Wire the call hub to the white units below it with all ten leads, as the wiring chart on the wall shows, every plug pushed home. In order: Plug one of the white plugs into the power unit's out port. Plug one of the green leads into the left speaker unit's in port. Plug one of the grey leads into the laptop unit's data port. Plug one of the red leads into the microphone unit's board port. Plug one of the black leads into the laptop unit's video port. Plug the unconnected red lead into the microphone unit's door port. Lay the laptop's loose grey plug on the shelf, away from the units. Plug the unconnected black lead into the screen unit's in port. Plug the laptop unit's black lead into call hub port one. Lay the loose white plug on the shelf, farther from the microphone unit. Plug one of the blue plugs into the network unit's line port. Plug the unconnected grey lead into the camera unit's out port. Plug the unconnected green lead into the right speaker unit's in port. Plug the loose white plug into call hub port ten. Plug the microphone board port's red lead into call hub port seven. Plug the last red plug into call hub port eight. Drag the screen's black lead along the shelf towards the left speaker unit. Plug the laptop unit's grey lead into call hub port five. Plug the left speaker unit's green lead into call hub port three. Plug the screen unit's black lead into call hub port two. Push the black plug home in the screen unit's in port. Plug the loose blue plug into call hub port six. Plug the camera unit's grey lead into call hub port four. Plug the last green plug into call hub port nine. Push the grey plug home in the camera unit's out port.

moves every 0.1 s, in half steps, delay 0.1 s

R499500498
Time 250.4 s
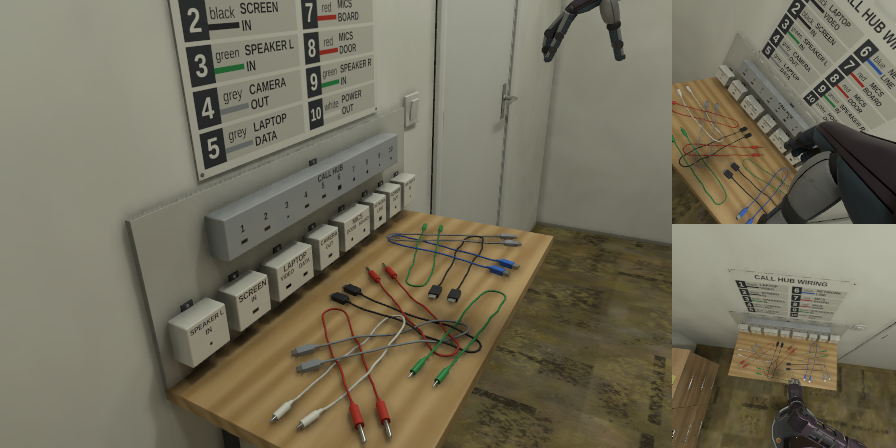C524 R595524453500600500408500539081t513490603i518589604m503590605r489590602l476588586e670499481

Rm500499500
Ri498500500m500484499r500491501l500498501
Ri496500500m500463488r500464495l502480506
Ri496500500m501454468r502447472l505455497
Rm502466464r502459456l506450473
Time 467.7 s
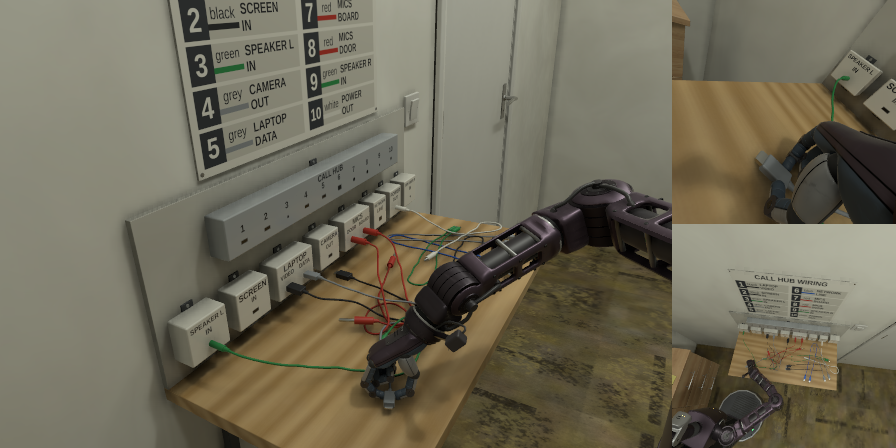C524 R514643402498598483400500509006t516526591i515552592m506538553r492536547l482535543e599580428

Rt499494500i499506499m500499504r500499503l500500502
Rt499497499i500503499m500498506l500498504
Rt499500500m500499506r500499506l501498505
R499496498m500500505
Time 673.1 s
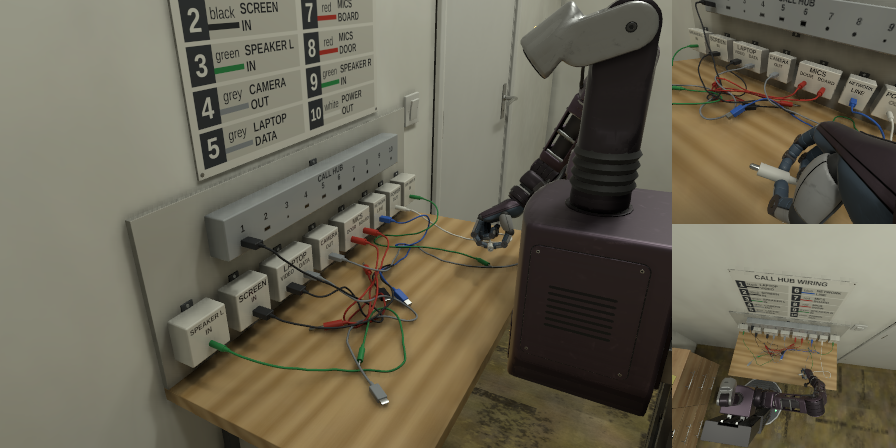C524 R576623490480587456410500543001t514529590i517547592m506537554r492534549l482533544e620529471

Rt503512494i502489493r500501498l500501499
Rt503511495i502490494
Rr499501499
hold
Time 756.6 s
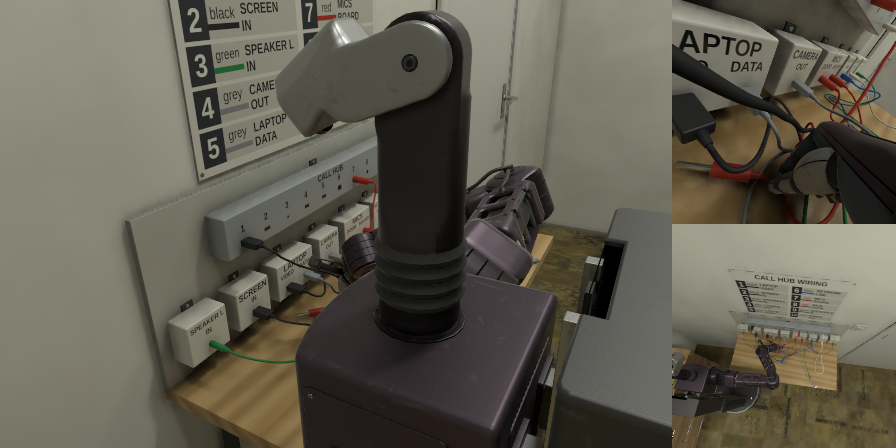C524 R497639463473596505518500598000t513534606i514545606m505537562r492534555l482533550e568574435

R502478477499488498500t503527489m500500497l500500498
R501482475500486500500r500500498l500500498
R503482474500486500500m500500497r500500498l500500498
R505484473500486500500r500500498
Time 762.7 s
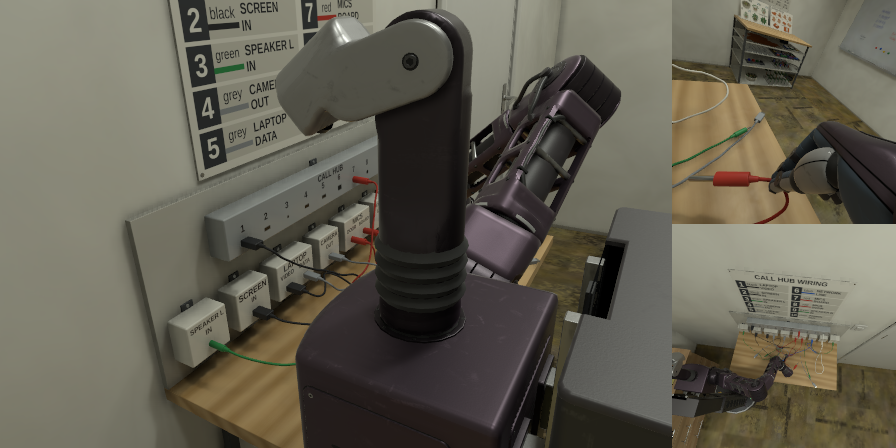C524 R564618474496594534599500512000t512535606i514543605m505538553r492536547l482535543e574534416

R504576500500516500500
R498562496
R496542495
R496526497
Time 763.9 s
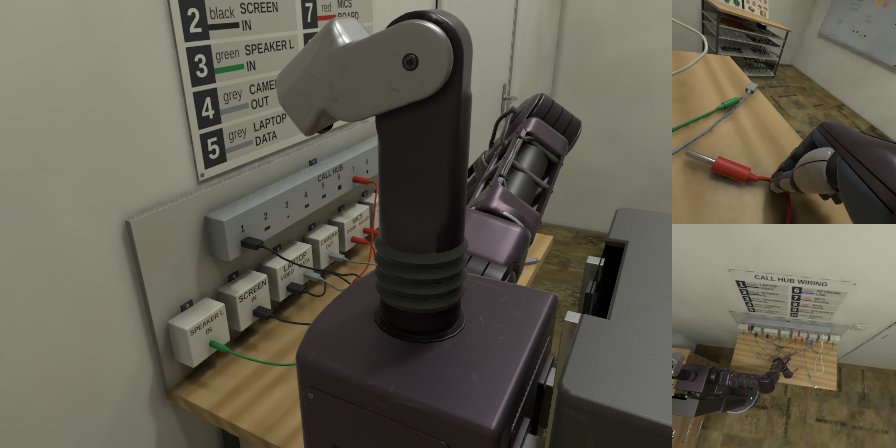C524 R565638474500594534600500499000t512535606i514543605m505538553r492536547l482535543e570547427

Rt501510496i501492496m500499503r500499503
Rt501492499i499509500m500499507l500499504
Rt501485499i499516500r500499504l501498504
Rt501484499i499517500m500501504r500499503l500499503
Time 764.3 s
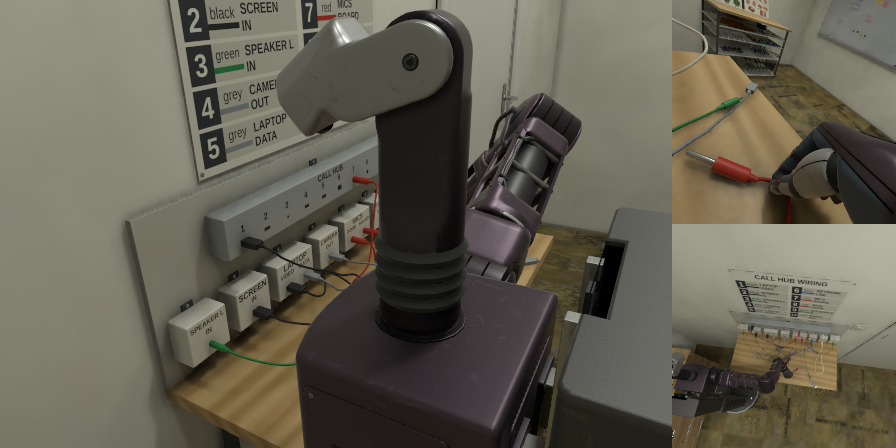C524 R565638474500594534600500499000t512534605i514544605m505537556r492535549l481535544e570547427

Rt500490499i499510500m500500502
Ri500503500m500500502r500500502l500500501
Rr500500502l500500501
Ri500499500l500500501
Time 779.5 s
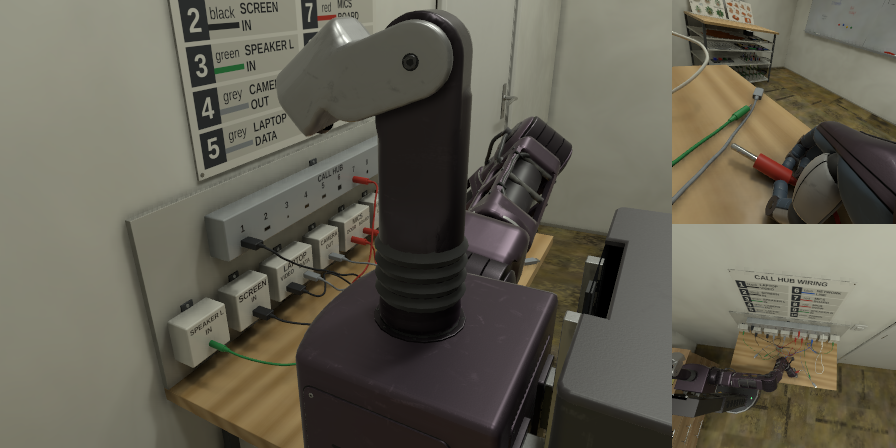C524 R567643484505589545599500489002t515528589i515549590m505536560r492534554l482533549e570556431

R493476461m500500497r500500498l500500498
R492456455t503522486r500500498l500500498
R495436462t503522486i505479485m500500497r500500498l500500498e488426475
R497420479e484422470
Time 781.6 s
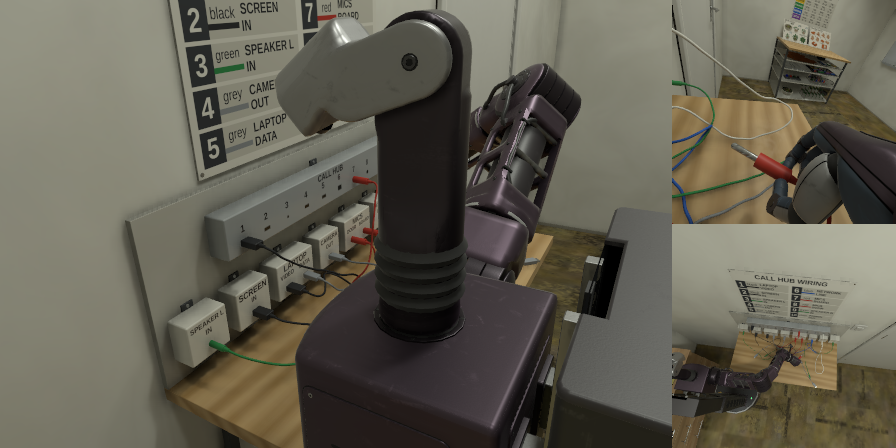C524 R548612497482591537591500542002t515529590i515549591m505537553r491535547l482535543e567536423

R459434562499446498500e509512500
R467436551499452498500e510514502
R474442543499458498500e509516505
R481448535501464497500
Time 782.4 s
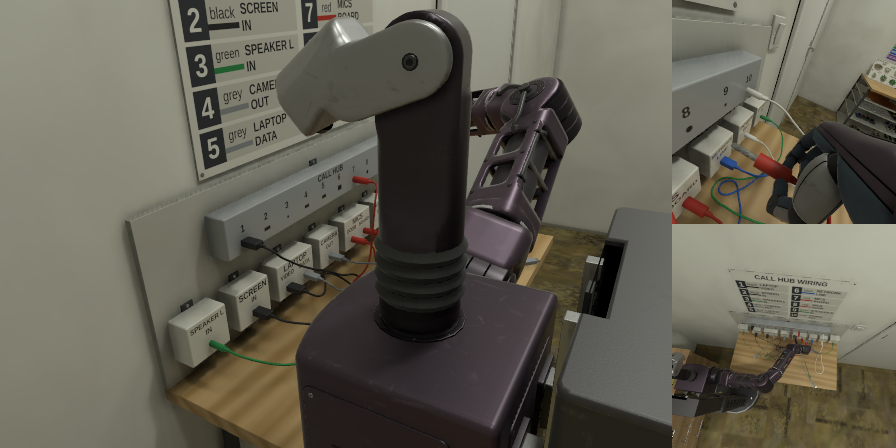C524 R538592514468593520556501583002t515529590i515549591m505537553r491535547l482535543e569541425

hold
hold
hold
hold
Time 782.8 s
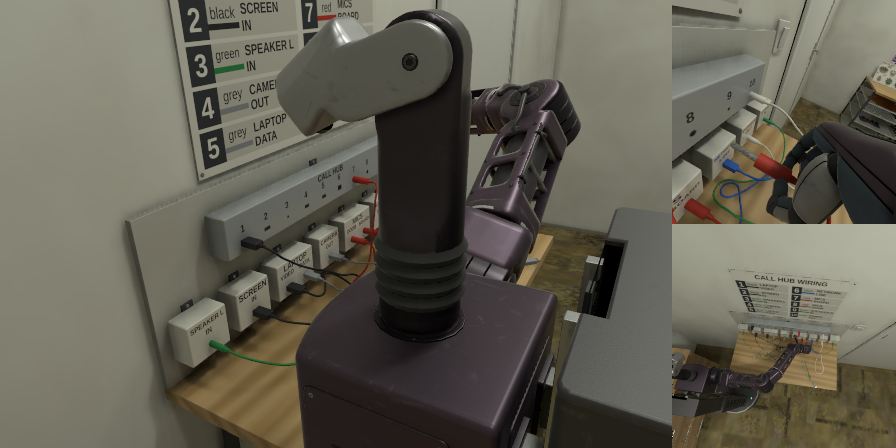C524 R537591515468593520554500584002t515529590i515549591m505537553r491535547l482535543e569542425

R483510506503502501500
R465520515504504505500
R452522521
R455514521502504504500
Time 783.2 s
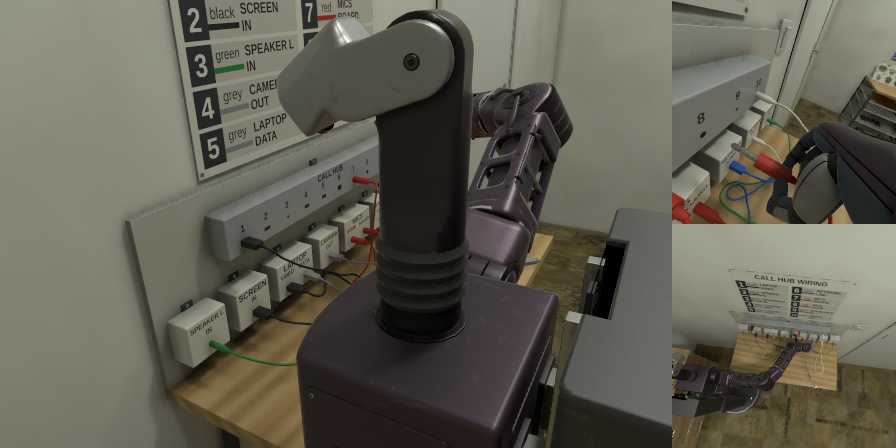C524 R533593517467592522555500583002t515529590i515549591m505537553r491535547l482535543e567543427

R471508514
hold
R497498499
hold
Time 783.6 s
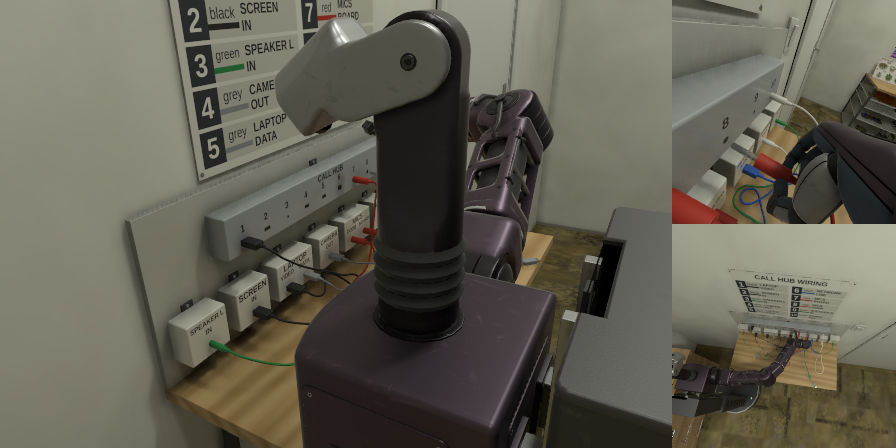C524 R528595520467591523557500582002t515529590i515549591m505537553r491535547l482535543e563545431

hold
hold
R496498500
R492498502502502499500
R490500502
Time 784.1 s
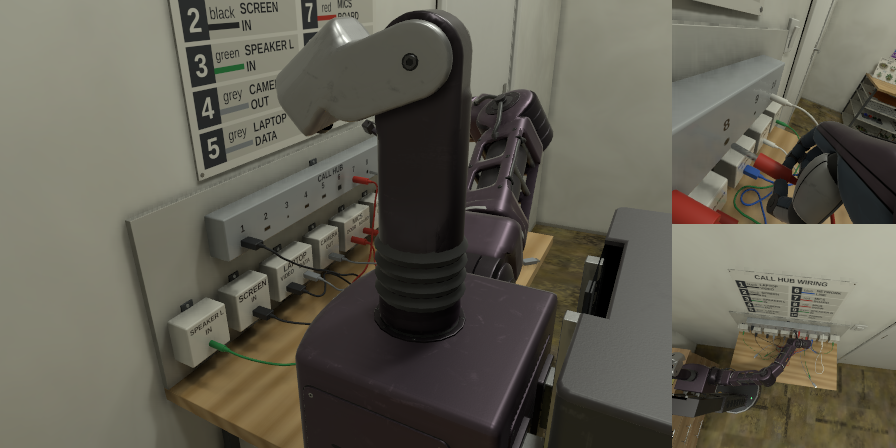C524 R528595520466591523557500582002t515529590i515549591m505537553r491535547l482535543e562546431

R488498503
R489498505
R491498504
R494500501
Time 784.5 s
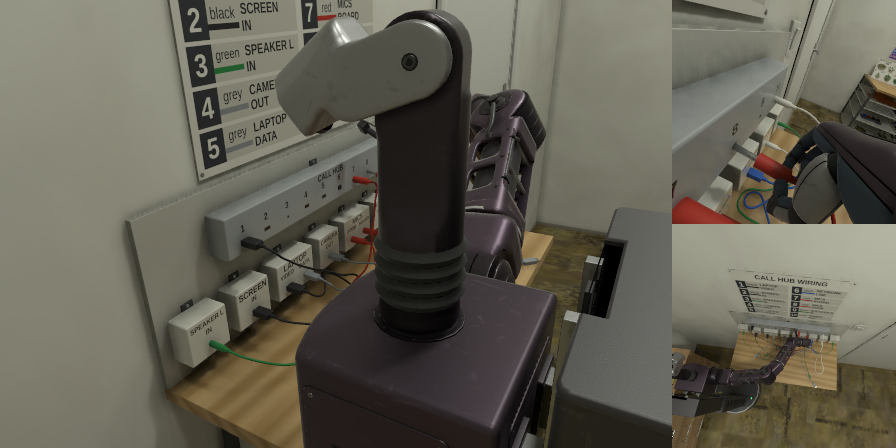C524 R526595521467591524557499582002t515529590i515549591m505537553r491535547l482535543e560546432

hold
hold
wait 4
R500498496
hold
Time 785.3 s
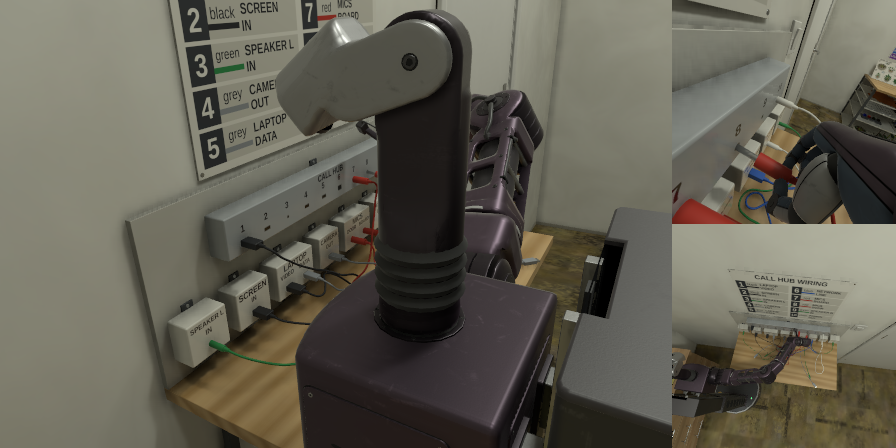C524 R525595522467591524557499582002t515529590i515549591m505537553r491535547l482535543e560546432

hold
hold
R500494500498492501500
R502490504498486501500
R502492504500488500500
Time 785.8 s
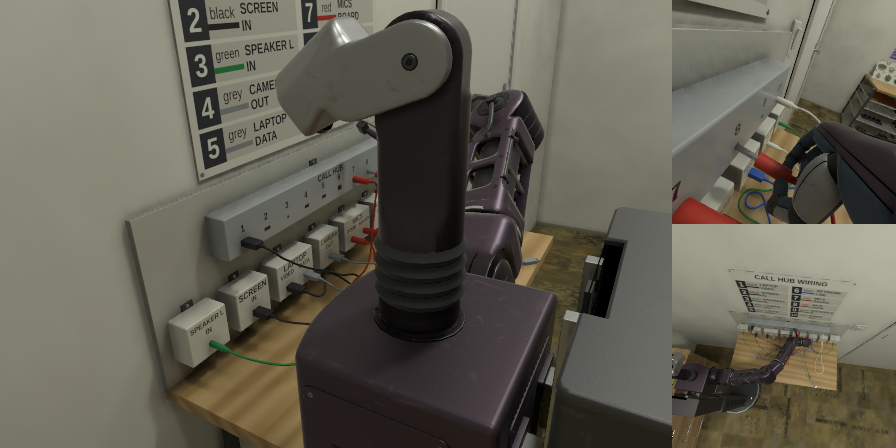C524 R526595522467591524557499582002t515529590i515549591m505537553r491535547l482535543e560546432

hold
R491498500500500500500
R484500503498502501500
R479500508499504503500
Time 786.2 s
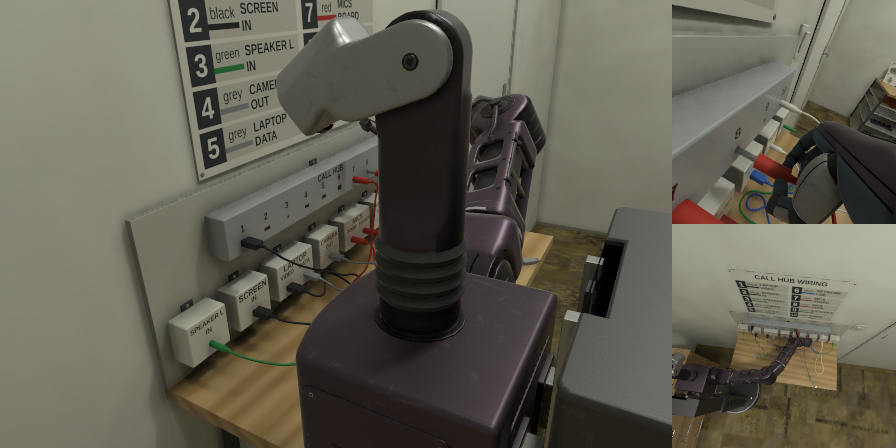C524 R526594523465591521552500586002t515529590i515549591m505537553r491535547l482535543e560547433

R477498509499504503500
R474498510
R472500511500502500500
R472498511500502500500
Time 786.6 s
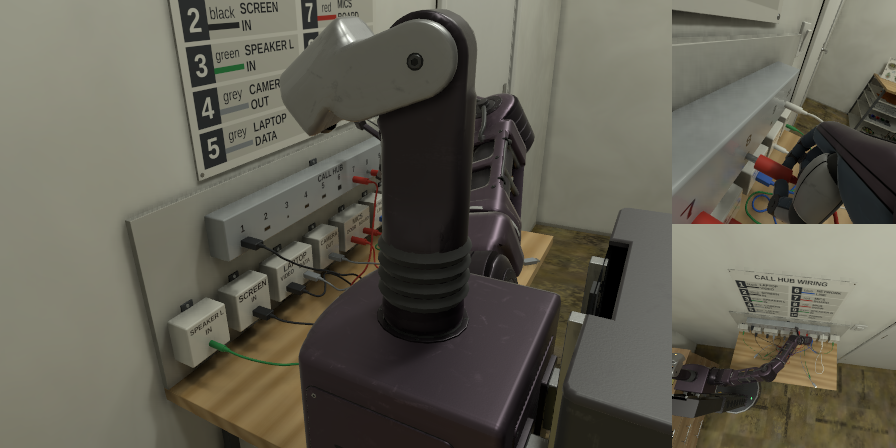C524 R523594524465591521554502584002t513529589i515550591m505537553r491535547l482535543e556547435

R468500513500502500500
R470502512
hold
hold
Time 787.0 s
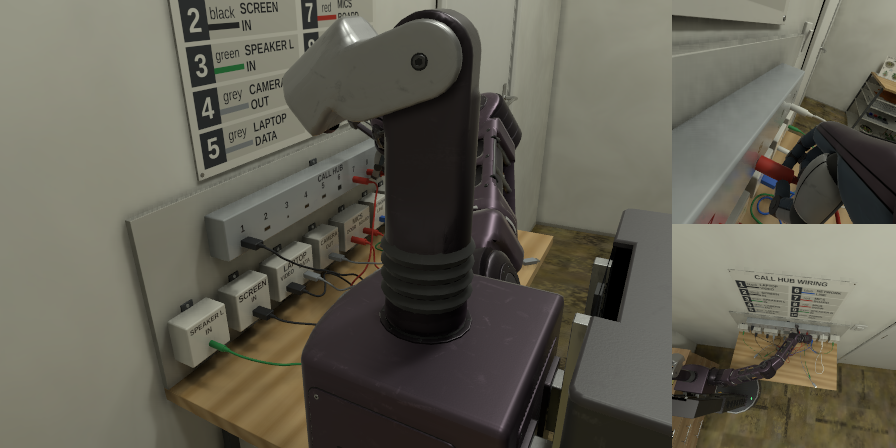C524 R520594526465591521556502583002t512529589i515550591m505537553r491535547l482535543e551547436

R486500502
hold
hold
R489500501t505520488i504480487r500501500
R492500497t503510495i502490494m500499504r500500501l501499502
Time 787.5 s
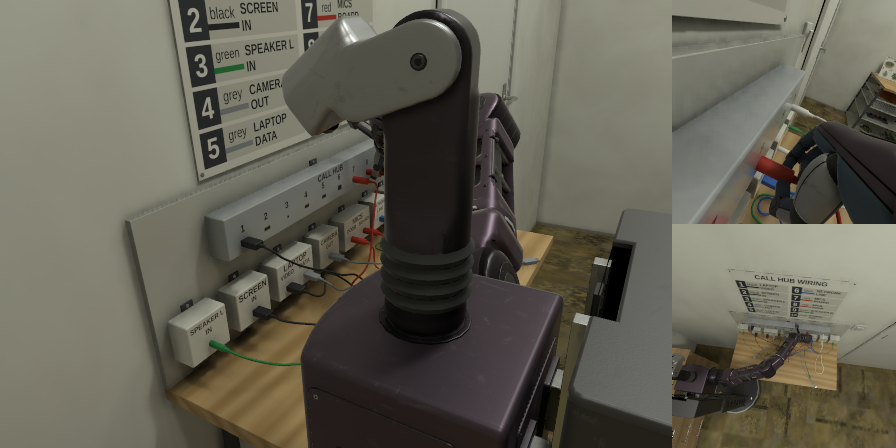C524 R520594526465591521556502583002t512529589i515550591m505537553r491535547l482535543e551547436

R496500495t502498501i500503500m500498506r500499505l501499505
R498500496t502492502i499507501m500499507l500499506
Rt502492502i499507501m500500505l500499504
R502498495t501494501i499506501m500501503r500500502l500499502
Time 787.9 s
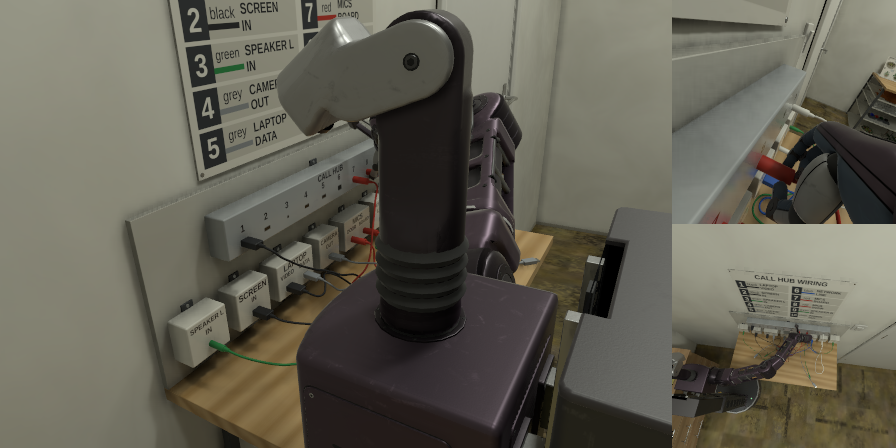C524 R520594526465591521555502583009t514524591i515555591m506536560r491534552l482533548e553547436

R519492484t500498500i500502500r500500503l500500501
R539486475t500500499m500501502r500500503
R561476460i500499500m500500501
R572472450i500499500
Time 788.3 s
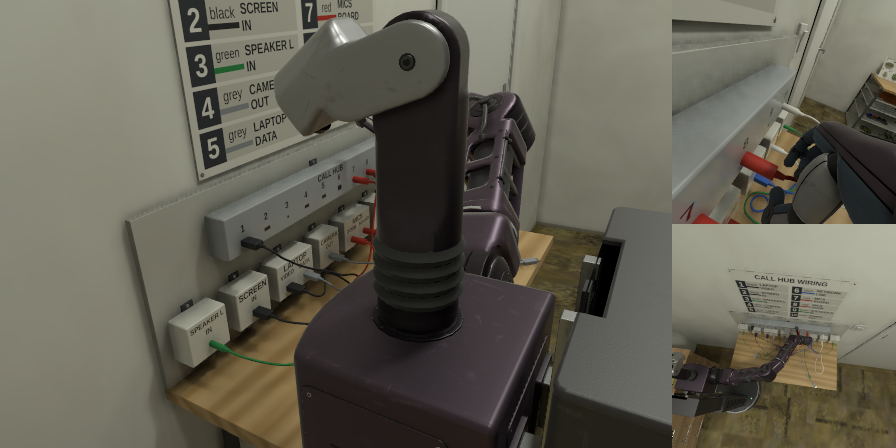C524 R525592523465591521555502583014t514521591i514558592m506537562r491534555l482533550e558547434

R568476452
R553482462
R528490480
R509494491
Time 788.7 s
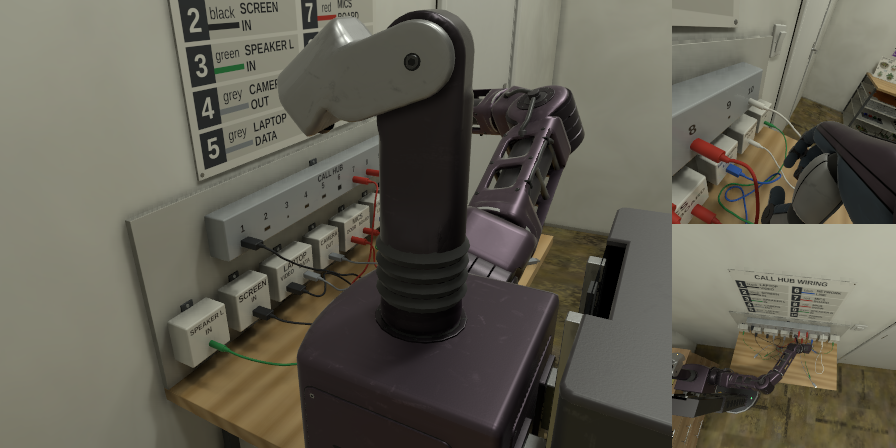C524 R538588514465591521555502583013t515521590i514557592m506536563r491534556l482533550e571544425

R499500498
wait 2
Rt500500501i500501501
Rt500495507i499507508
Rt500484513i498519513
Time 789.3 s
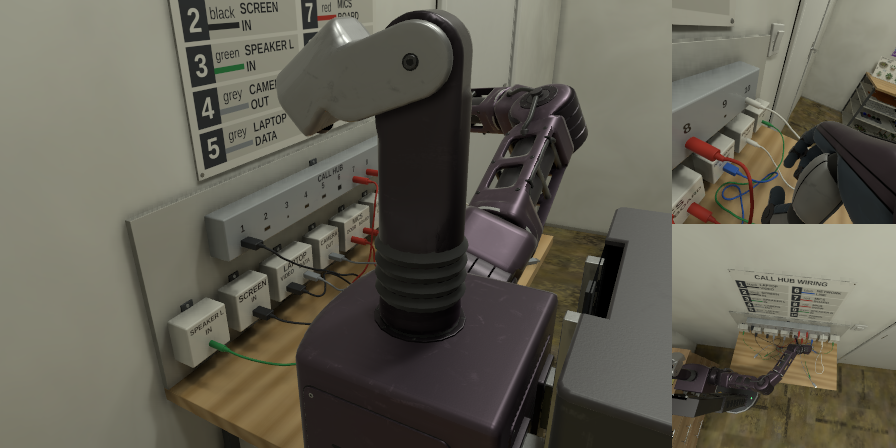C524 R538588514465591521555502583014t515521590i514558592m506536563r491534556l482533550e572543424

Rt501475512i499525510
Rt498475505i500520503
Ri501511499
Ri500505499
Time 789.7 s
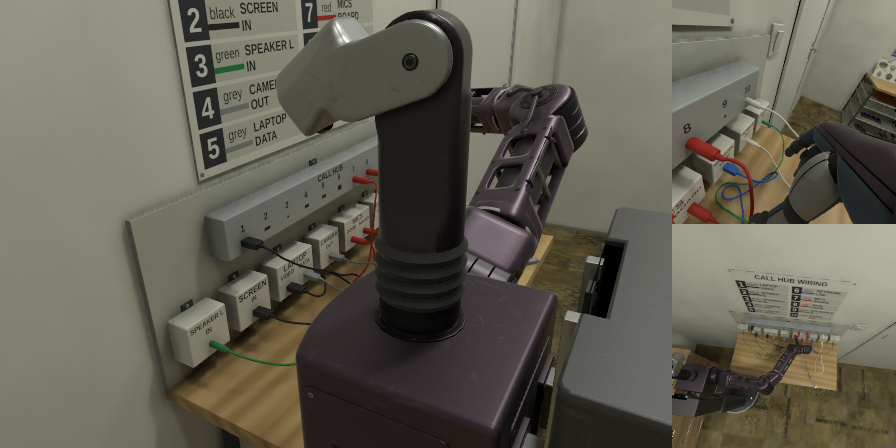C524 R538588514465591521555502583051t515497605i512584605m506536563r491534556l482533550e572543424

hold
Rt500499500
hold
R501494497t500516501i500488501
R506488493t500512501
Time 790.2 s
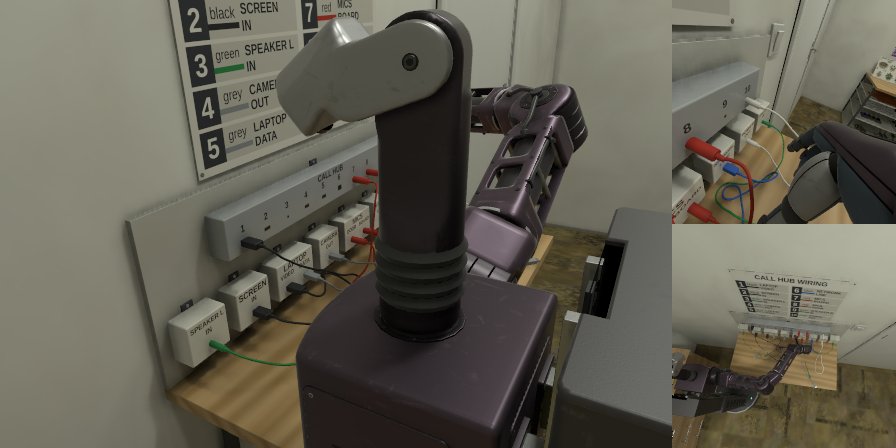C524 R538588514465591521555502583060t513490603i513588604m506536563r491534556l482533550e572543424

R511482490t500513500i500486500
R512480488t500511500i500487500
R509484491t500513500i500486500
Rt500513500i500487500
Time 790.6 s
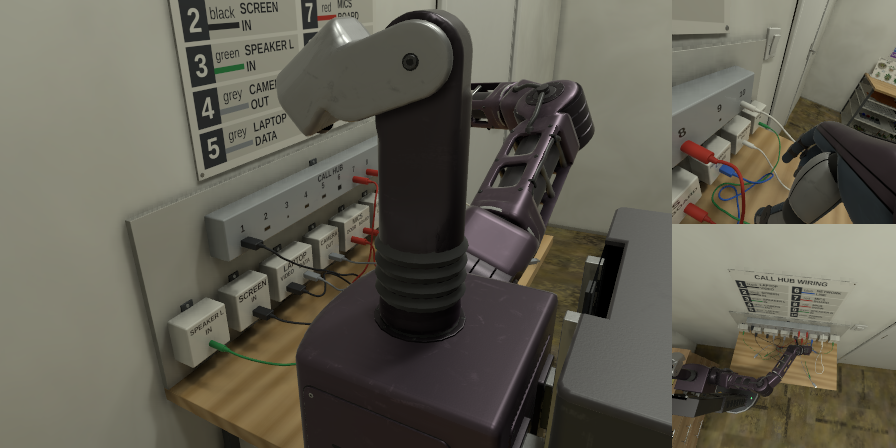C524 R541584513465591521555502583032t513509605i513569605m506536563r491534556l482533550e573542422

Rt500510500i500490500
Rt500508500i500496500
Rt500502500i500497500
R498498496
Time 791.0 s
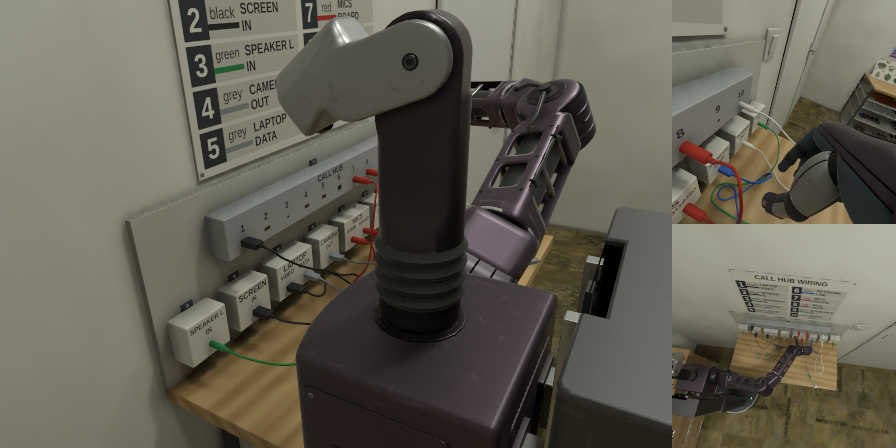C524 R541584513465591521555502583015t513520605i513558605m506536563r491534556l482533550e573541422

Rt501511497i502487497m500500498r500500499l500500499 B499500500
Rt501507499i501495499m500500499l501500500 B492500500
Rt501517495i502486496m500500498r500500498l501500499 B478499500
Rt499495501i498507502m500500501r500500501l500500501 B462498500
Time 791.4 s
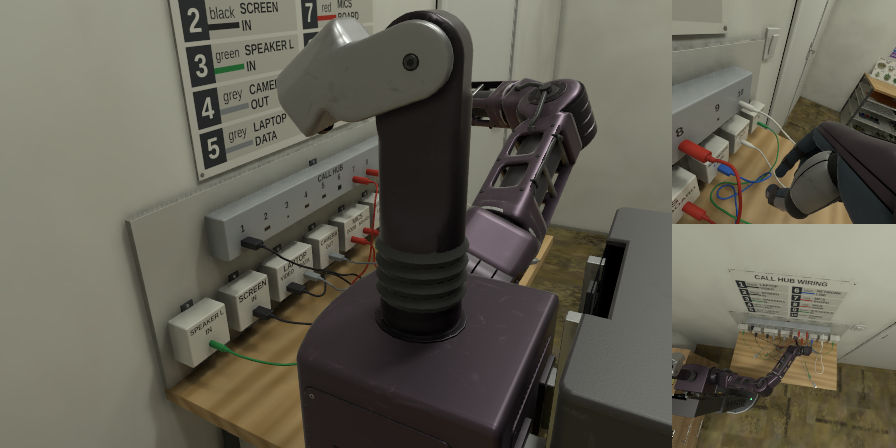C524 R542584512465591521555502583002t514528603i514550604m506536561r491534555l482533549e574541421

Ri498508502 B450498500
Rl500500501 B444498500
B444498501
Ri500501500 B450498501
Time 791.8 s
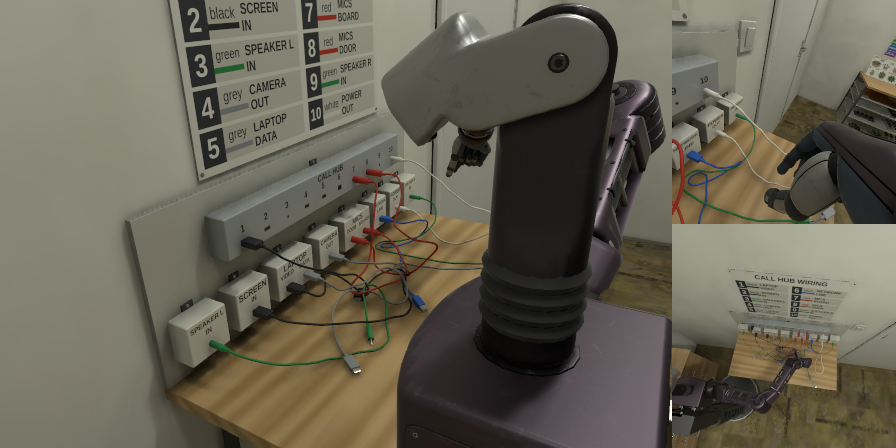C524 R560583501465591521555502583010t512524604i512555605m506536562r491534556l482533550e590541412

B461498500
B476499500
hold
hold
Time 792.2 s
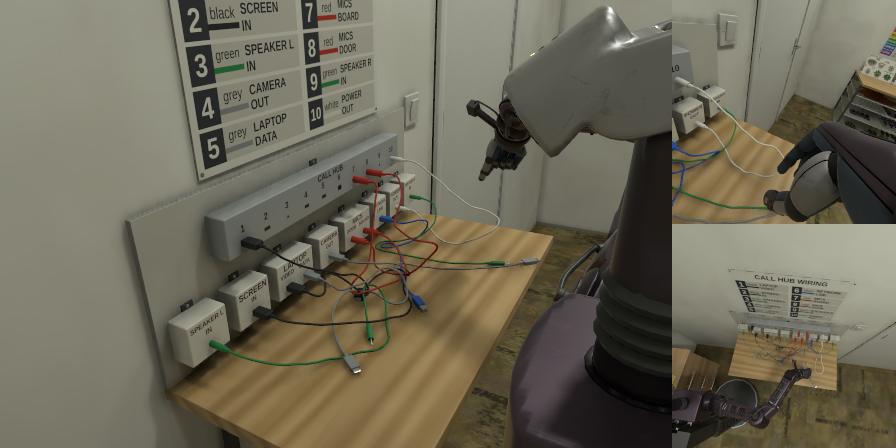C524 R573584493465591521555502583011t512523604i513556605m506536562r491534556l482533550e604541404

hold
hold
hold
hold
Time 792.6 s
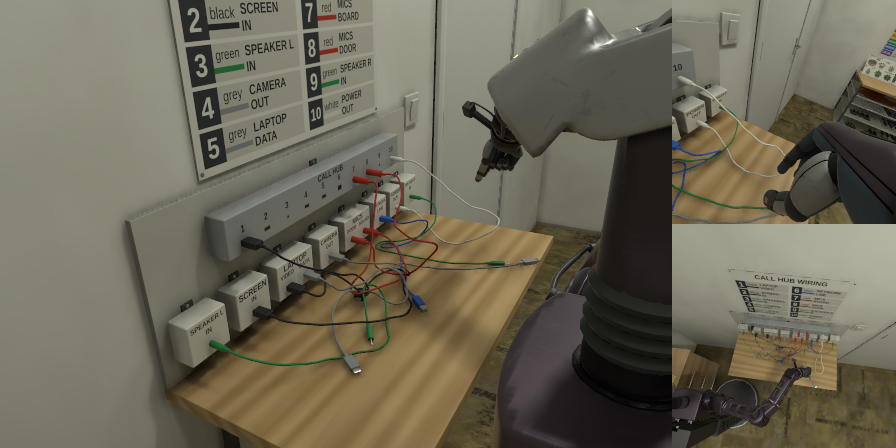C524 R571584494465591521555502583011t512523604i513556605m506536562r491534556l482533550e604541403

hold
hold
hold
R496500497499502503500
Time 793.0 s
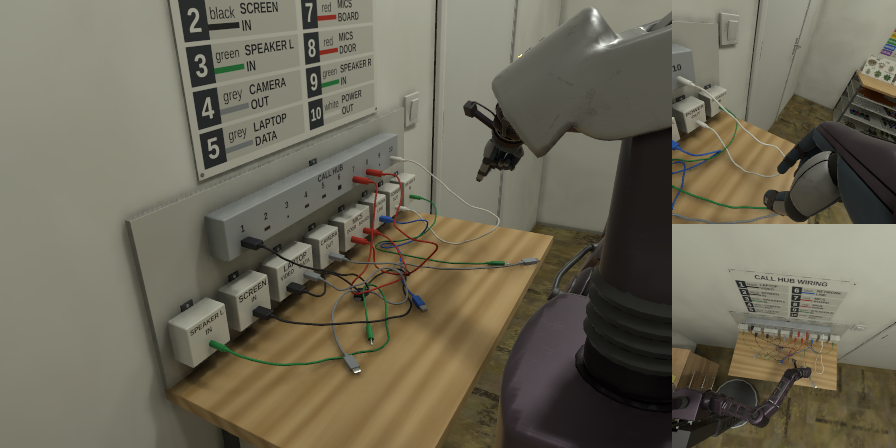C524 R571584494465591521555502583011t512523604i513556605m506536562r491534556l482533550e604541403

R494502496497508508500
R487506495495514518500
R481510493494520525500e494500505
R477512493490526531500e491496504
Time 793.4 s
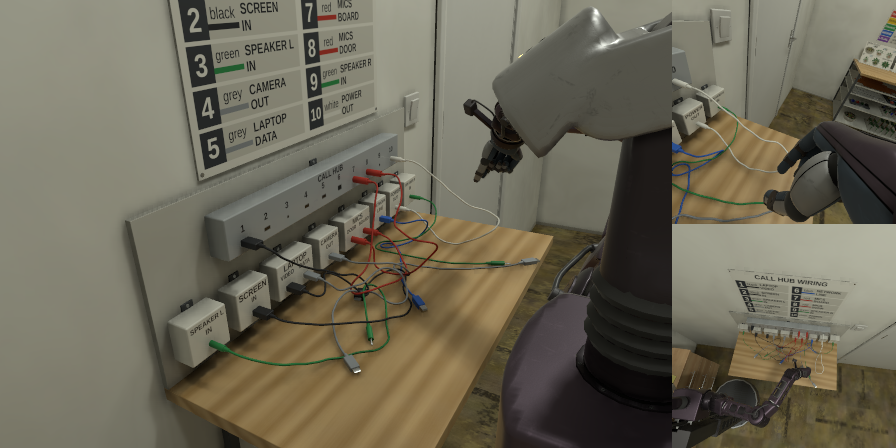C524 R570585494459589521560509579011t512523604i513556605m506536562r491534556l482533550e604542404

R474512492489534536500e487494506
R471514490486542544500e490498507
R468518489481548549500e488500508
R468520489477556553500e487502510
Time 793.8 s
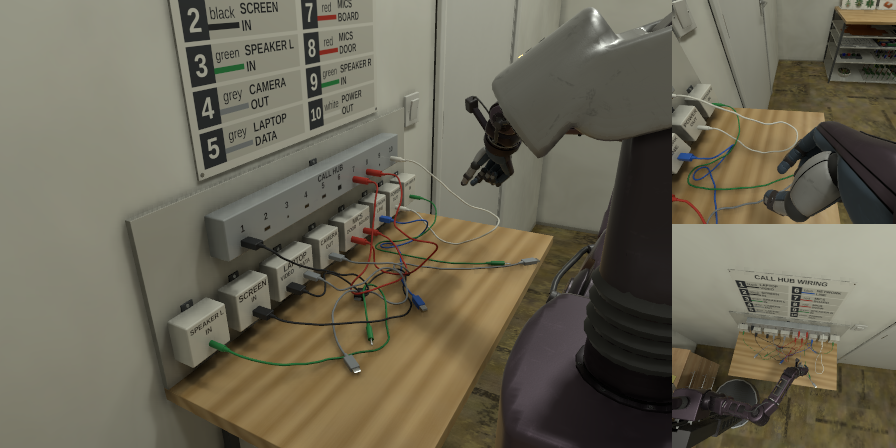C524 R564587492442577527572533560011t512523604i513556605m506536562r491534556l482533550e602540404

R467524487473564555500e485500511
R466526485469570557500e483498510
R467528482466578558500e483498510
R469530482463582557500e483500510
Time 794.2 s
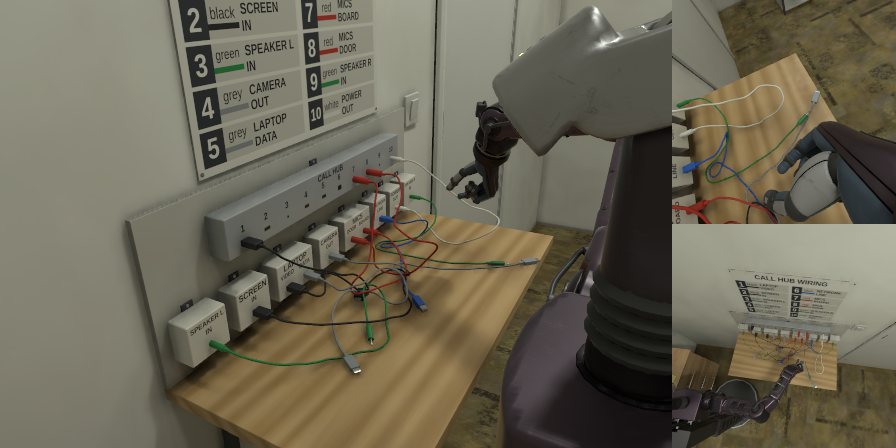C524 R557592491431558544570570516011t512523604i513556605m506536562r491534556l482533550e599539406

R469534477459588557500e481500511
R472536474452592554500
R472538469449598551500
R470538465445598548500
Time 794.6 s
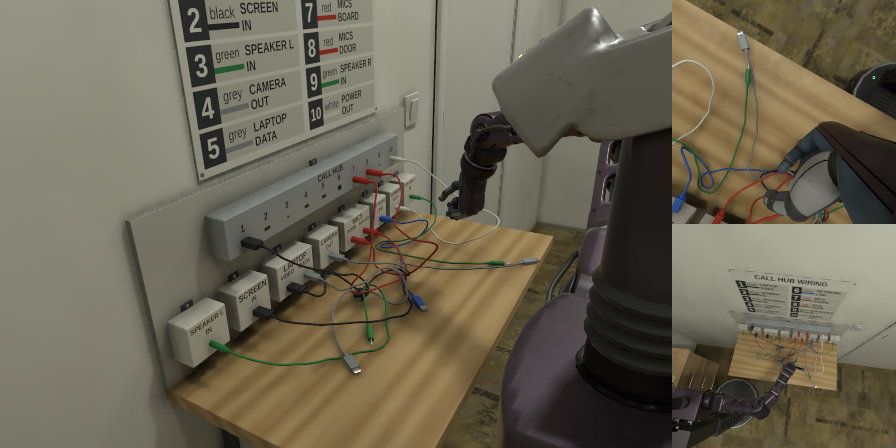C524 R552598488443550565536587465011t512523604i513556605m506536562r491534556l482533550e595539408

R470540461442600545500
R470538456439598540500
R470536455437600535500
R467532454437598530500
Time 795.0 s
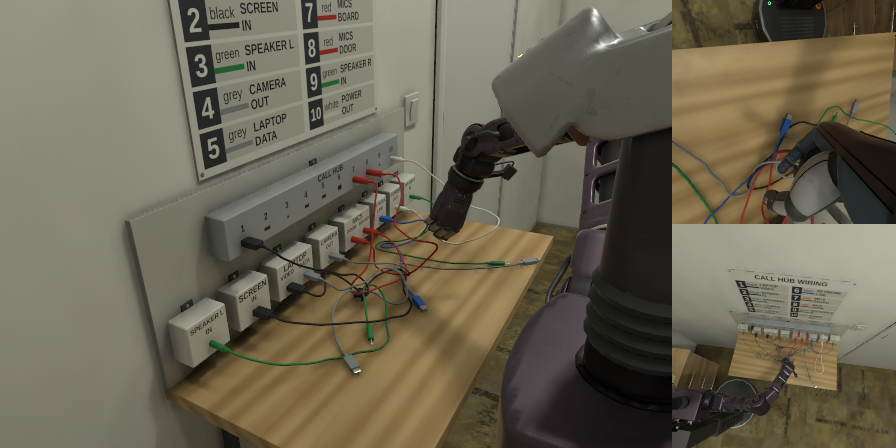C524 R548606481475565572471566430011t512523604i513556605m506536562r491534556l482533550e591539410

R465528455438592527500
R463522455439588525500
R464518457439584520500e487510510
R466514461442576517500e489512510
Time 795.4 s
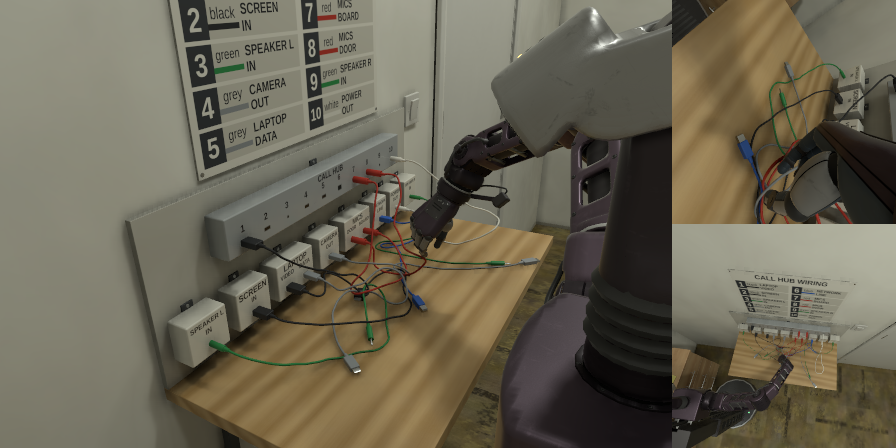C524 R541614470502592540415522453011t512523604i513556605m506536562r491534556l482533550e586539412

R466512465445570515500e489512510
R468508471448564512500e488508508
R470504474454554511500e491508509
R474502479461546507500e493508508
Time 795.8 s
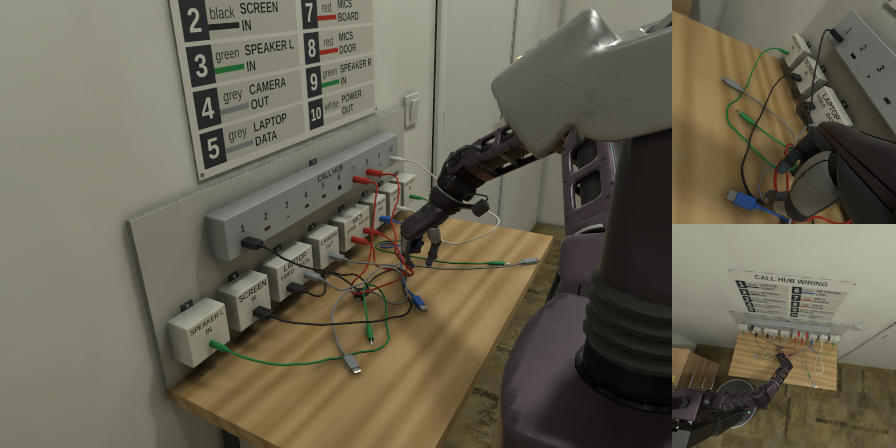C524 R534616462503600501400503494011t512523604i513556605m506536562r491534556l482533550e584541414

R479500483468538507500
R483500488474530506500
R489500492482522504500
R493500494489512501500
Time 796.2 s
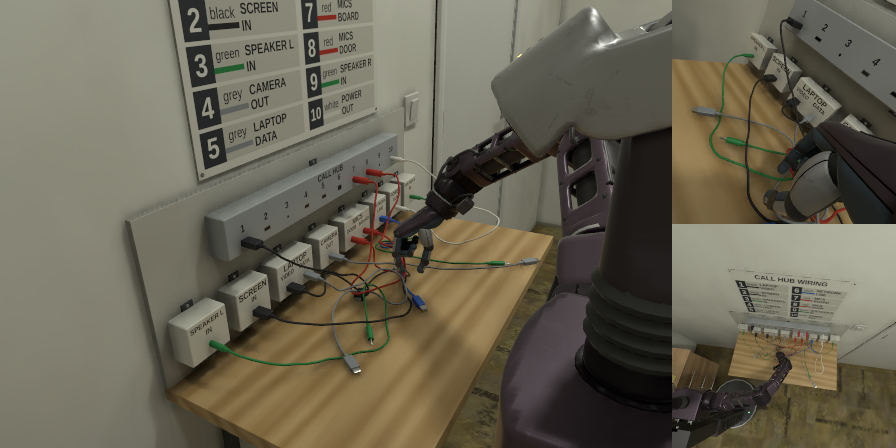C524 R530616459496598479402500519011t512523604i513556605m506536562r491534556l482533550e582541415

hold
hold
hold
R499516498503504501500t500503500i500497500
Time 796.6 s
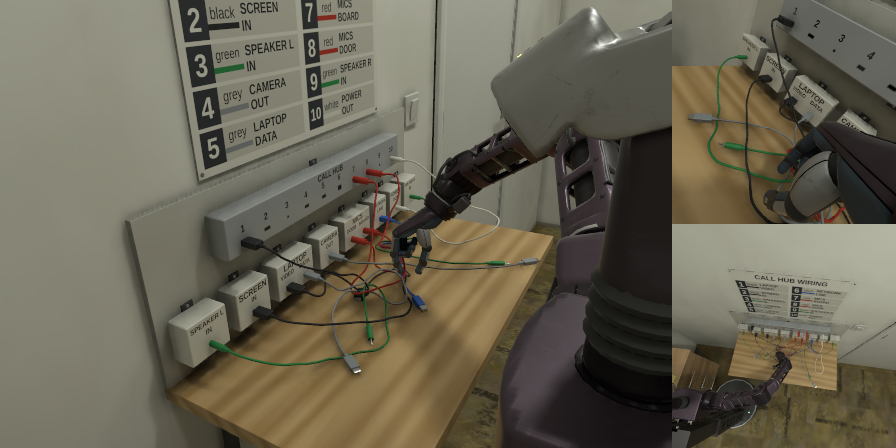C524 R529616458495597476402500522011t512523604i513556605m506536562r491534556l482533550e581541415

R496536497503510501500t501511497i501490497m500500498r500500498l500500498
R494554496504514498500t501505499i501496499m499500500r500500499l500500499
R494562496504516498500t500497501i500503501r500499500l501500500
R494564496504516500500m500500501r500500501l500500501
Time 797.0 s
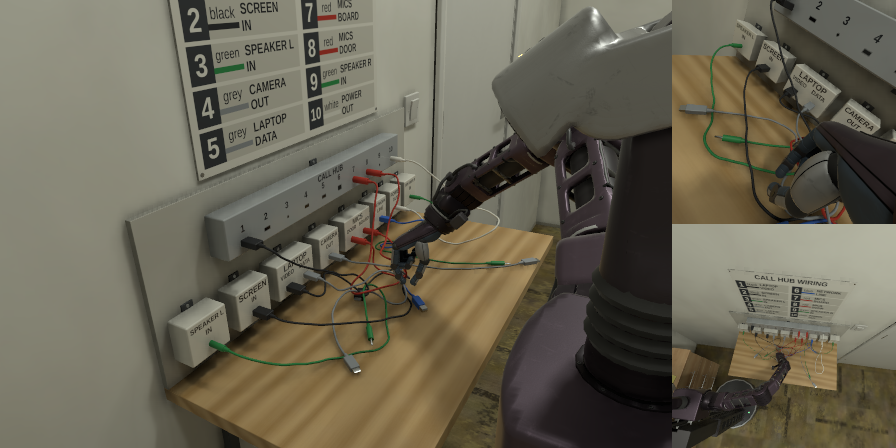C524 R528624458494597478404500529001t513529603i514550604m505536562r491534555l482533549e582544416

R494560496504514500500l500500501
R495550498502510499500
R496536497502506499500
R497524499502504499500
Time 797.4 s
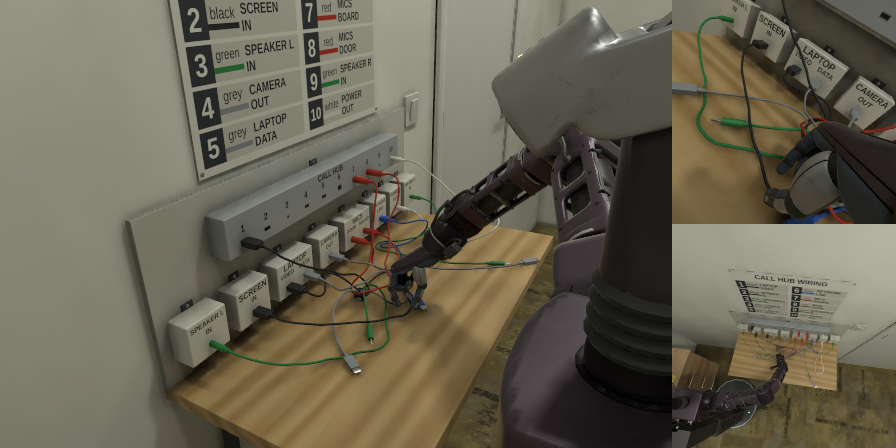C524 R527636458492598480407500537009t513524605i513554605m505536562r491534556l482533550e582550419

R498518496501504502500
R499510498
hold
R499500498
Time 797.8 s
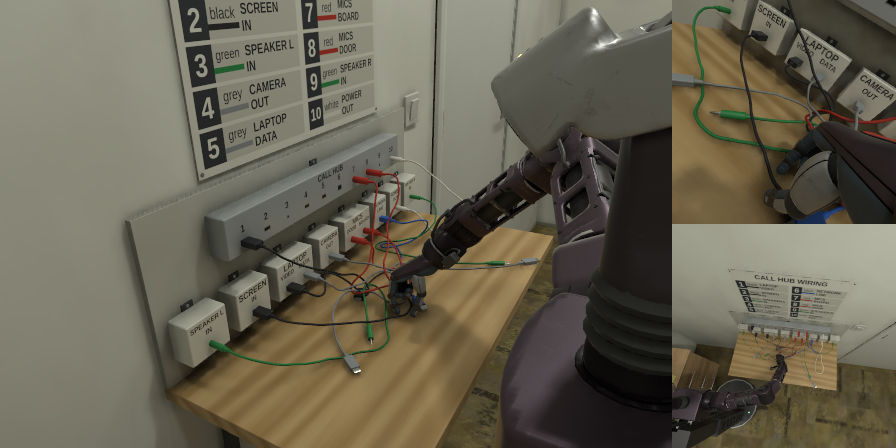C524 R527639458491598481408499539009t513524605i513554605m505536562r491534556l482533550e583553420

hold
hold
hold
hold
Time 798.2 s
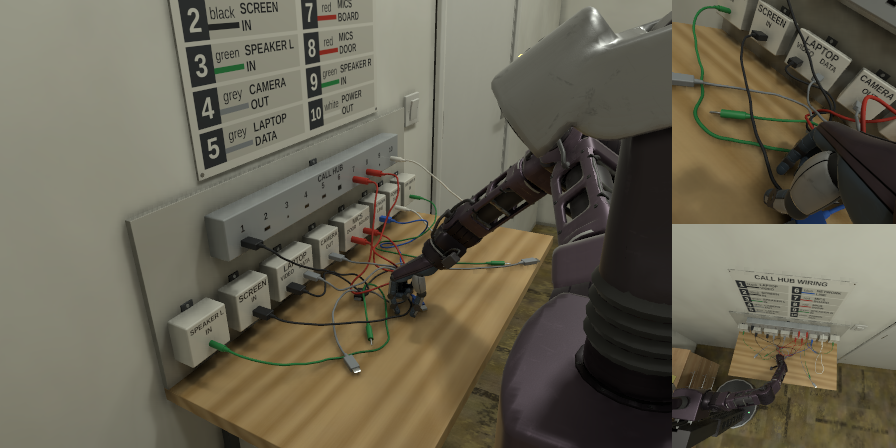C524 R527639458491598481408499539009t513524605i513554605m505536562r491534556l482533550e583553420

hold
Rt500504500i500497500
Rt500506500i500495500
Ri500495500
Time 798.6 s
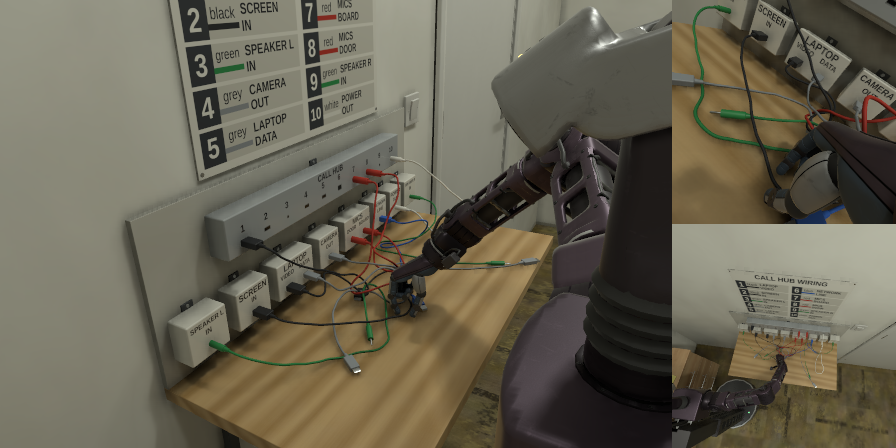C524 R527639458491598481408499539007t513525605i513553605m505536562r491534556l482533550e583553420

Rt500506500i500495500
Rt500505500i501495500
Rt500505500i501494500
Rt500506500i501494500
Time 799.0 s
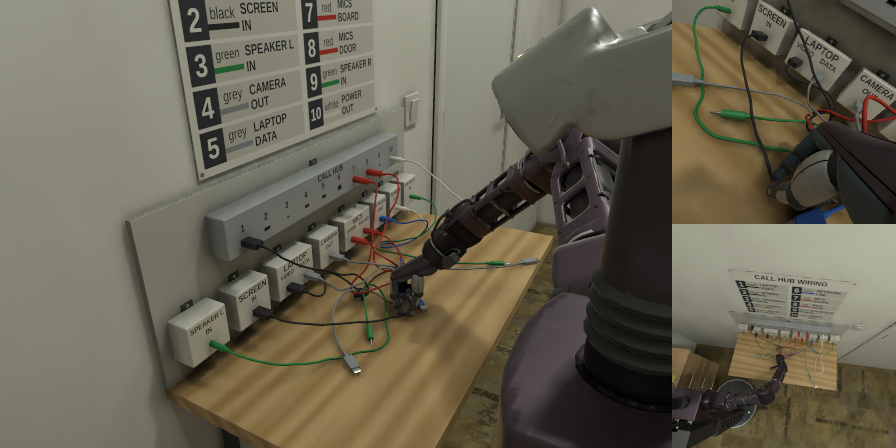C524 R527639458491598481408499539000t513531605i514547606m505536562r491534556l482533550e583553420

Rt500506500i501494499
Rt500508499i501494498
Rt500508498i500497499
Rt501514495i502490496m500500499r500500499l500500499
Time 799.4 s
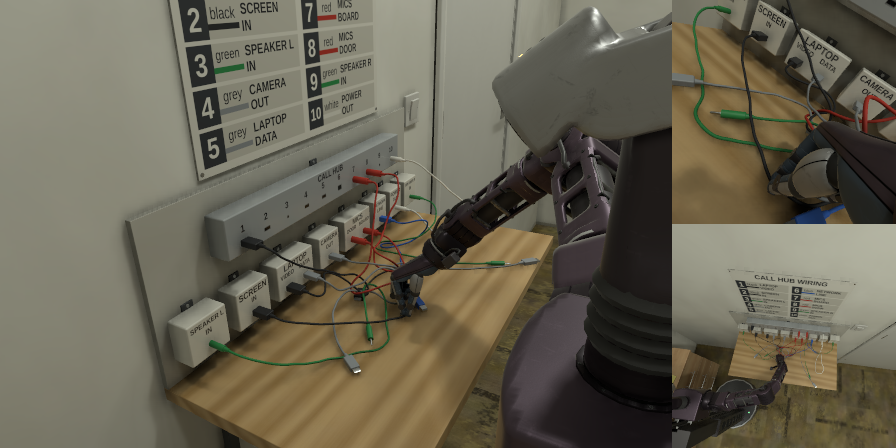C524 R527639458491598481408499539000t513534606i515541605m505536562r491534556l482533550e583553420

Rt502525491i503482491m500500497r500500497l501500498
Rt503529488i504478488
R499500498m500500497r500500498l501500498
R499500498m500500497r500500498l501500498
